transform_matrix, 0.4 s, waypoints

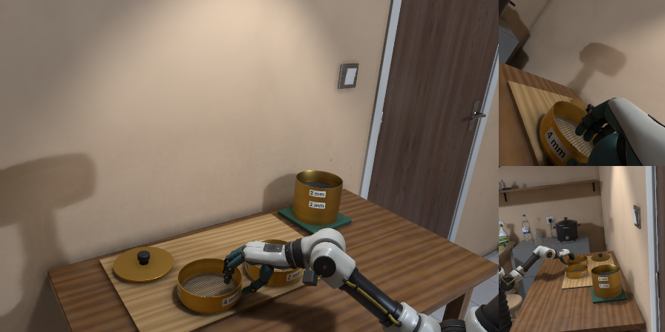R 623 -200 63, 49 9 -87, 86 13 50, 32, tips 15 23 124, 21 70 125, 4 70 125, -13 70 121, -28 73 109. Base. Camera 356 546 654, 30 -88 -36, -94 -34 6
matrix: -0.155 0.857 0.491 0.623 0.988 0.129 0.087 -0.200 0.011 0.499 -0.867 0.063; gripper: 0.032; thumb: 0.015 0.023 0.124; index: 0.021 0.070 0.125; middle: 0.004 0.070 0.125; ring: -0.013 0.070 0.121; little: -0.028 0.073 0.109
base: 0.000 0.000 0.000

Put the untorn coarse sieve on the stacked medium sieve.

matrix: -0.155 0.856 0.493 0.621 0.988 0.129 0.086 -0.200 0.010 0.500 -0.866 0.038; gripper: 0.023; thumb: 0.015 0.027 0.124; index: 0.021 0.065 0.125; middle: 0.004 0.065 0.125; ring: -0.013 0.065 0.121; little: -0.028 0.068 0.109
